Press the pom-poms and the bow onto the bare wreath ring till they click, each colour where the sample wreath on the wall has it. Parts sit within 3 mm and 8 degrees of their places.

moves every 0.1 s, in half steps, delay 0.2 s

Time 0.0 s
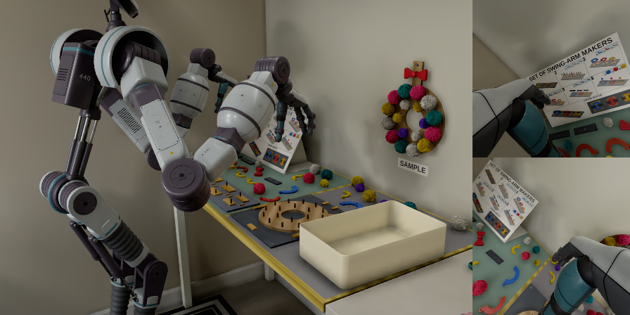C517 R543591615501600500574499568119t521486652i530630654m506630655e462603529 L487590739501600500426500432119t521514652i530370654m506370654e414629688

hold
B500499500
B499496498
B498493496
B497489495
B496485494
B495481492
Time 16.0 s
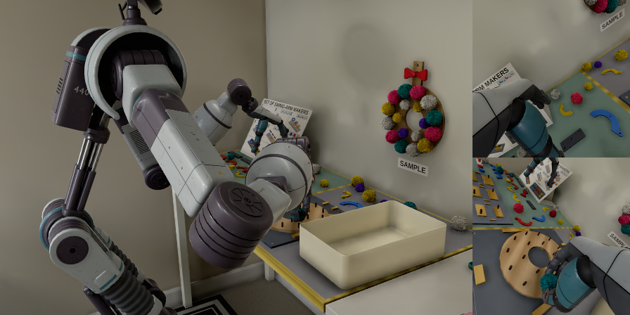C517 R541639559500600500543500590024t522537653i534581654m509581654e495584426 L527617670500600500411500454119t521514652i530370654m506370654e416636662

R500510500
R500510500
R500510500
R500510500
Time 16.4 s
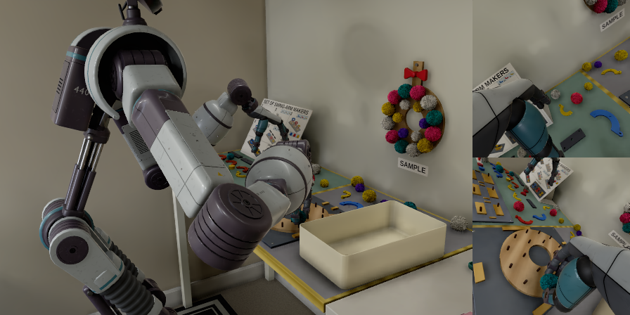C517 R541641558500600500543500590022t522537653i534580654m509580654e494585426 L527617670500600500411500454119t521514652i530370654m506370654e416636662

R500514498
R500516498
R500516500
R500510500t503525492i497487496m499489496
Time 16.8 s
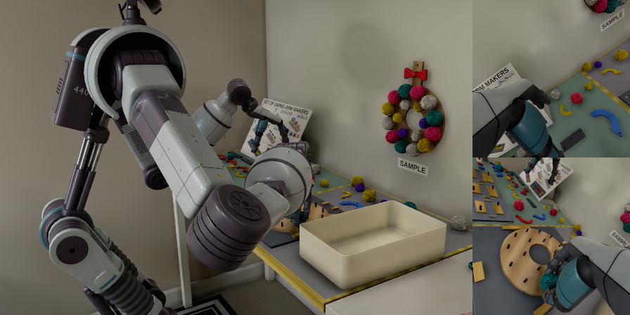C517 R541642558500600500543500590023t522537653i534580654m509580653e494585427 L527617670500600500411500454119t521514652i530370654m506370654e416636662

R498510500t503521494i497488497m499490497
R498512500t503525492i497486496m499488496
R500516500t503529490i498484495m500487495
R500520500t504532489i497482495m500485494
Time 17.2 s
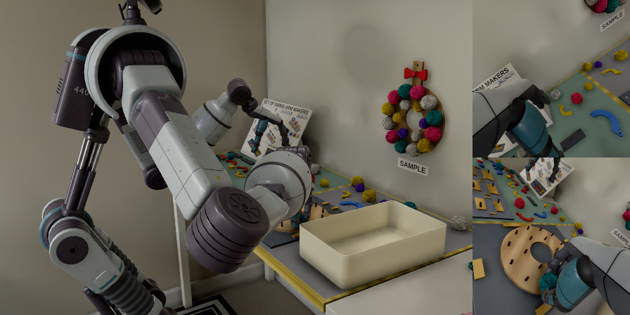C517 R541644558500600500543500590025t522535653i534581654m508581654e493587427 L527617670500600500411500454119t521514652i530370654m506370654e416636662

R498524498t503533488i497483495
R498528498
R502502500500500500500
hold
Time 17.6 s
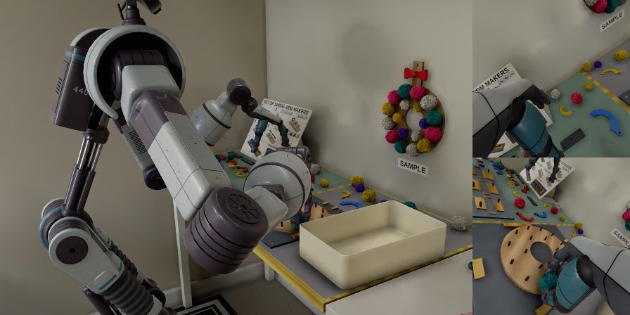C517 R541645558501600500543499590027t522535653i535582655m508581654e493587427 L527617670500600500411500454119t521514652i530370654m506370654e416636662

hold
hold
hold
R500504500
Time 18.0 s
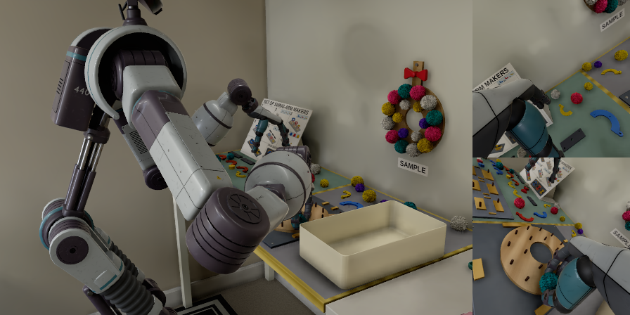C517 R541644559500600500543500590028t522534653i535583655m508582654e493587427 L527617670500600500411500454119t521514652i530370654m506370654e416636662

R502500500
hold
hold
hold
Rt503533489m500485494
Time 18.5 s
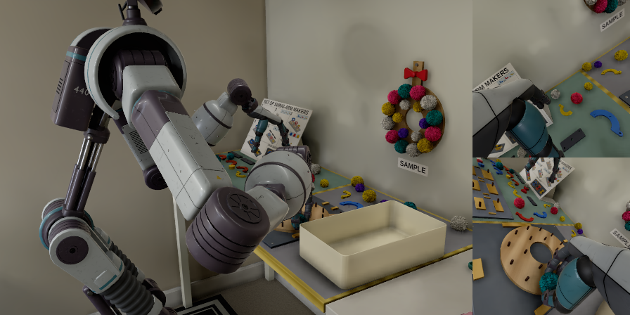C517 R542644559500600500543500590029t522533653i535584655m508582654e494587427 L527617670500600500411500454119t521514652i530370654m506370654e416636662

Rt501516496i498491498m500492498
R500502500t500501500i500499500m500499500
Rt500500499i500501500m500501500 L500502500
Rt500501500
Rt500501500i499501500m500501500
Rt500500499i499501500m500501500
Rt500496500i499505500m501505500
Rt500495500i499506499m501508500
Rm502509500
